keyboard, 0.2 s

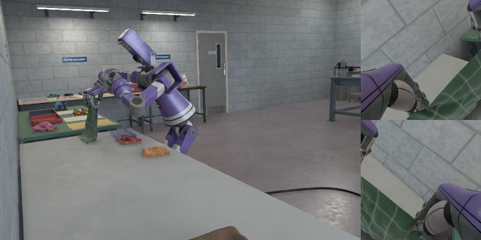R -641 231 2016, -15 97 -17, -72 -23 -66, 0, tips 16 43 125, 23 51 126, 7 48 125, -13 47 122. L -543 231 1842, -15 99 -4, 95 16 29, 0, tips 12 -47 124, 22 -48 125, 3 -51 127, -13 -47 122. Base. Camera 1257, -1 18 98, 100 5 0

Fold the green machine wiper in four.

R> r20 i2 l1 L> a1 r20 s1 q1 j1
